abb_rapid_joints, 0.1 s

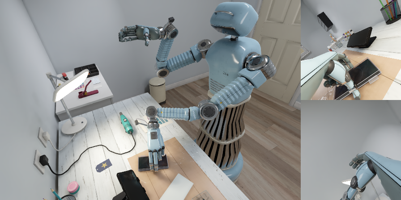R joints 60 35 8 133 20 -94 86, 565 -164 1308, 64 70 -32, 77 -55 33, 108, tips 16 23 126, 25 155 127, 7 155 127, -11 156 122, -28 156 103. L joints 60 1 -23 48 -27 -99 97, 658 140 779, 5 4 -100, -36 -93 -6, 83, tips 16 -39 127, 26 -138 127, 7 -138 127, -9 -63 72, -21 -61 63. Torso joints 343. Camera 828 601 1502, -31 -76 -57, -90 44 -9
T_ROB_R: MoveAbsJ [60.5,35.1,7.9,133.4,19.6,-94.2,86.3], vmax, fine, tool0;
T_ROB_R: g_MoveTo 108.0;
T_ROB_R: Set_thumb [16.1,22.8,126.3];
T_ROB_R: Set_index [24.9,155.2,127.3];
T_ROB_R: Set_middle [6.5,155.1,127.3];
T_ROB_R: Set_ring [-11.4,155.8,122.5];
T_ROB_R: Set_little [-28.0,155.9,103.0];
T_ROB_L: MoveAbsJ [59.5,1.2,-23.5,47.8,-27.0,-98.8,96.5], vmax, fine, tool0;
T_ROB_L: g_MoveTo 82.6;
T_ROB_L: Set_thumb [16.0,-38.8,127.3];
T_ROB_L: Set_index [25.8,-138.0,127.2];
T_ROB_L: Set_middle [6.9,-137.9,127.2];
T_ROB_L: Set_ring [-9.3,-63.0,71.9];
T_ROB_L: Set_little [-20.5,-60.8,62.8];
Set_torso [342.7];

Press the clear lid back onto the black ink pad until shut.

T_ROB_L: MoveAbsJ [59.6,1.2,-23.5,47.7,-27.0,-98.7,96.5], vmax, fine, tool0;
T_ROB_L: g_MoveTo 60.2;
T_ROB_L: Set_thumb [16.0,-50.8,127.3];
T_ROB_L: Set_index [25.8,-127.4,127.1];
T_ROB_L: Set_middle [6.9,-126.9,127.2];
T_ROB_L: Set_ring [-9.4,-63.0,71.6];
T_ROB_L: Set_little [-19.7,-60.9,63.1];
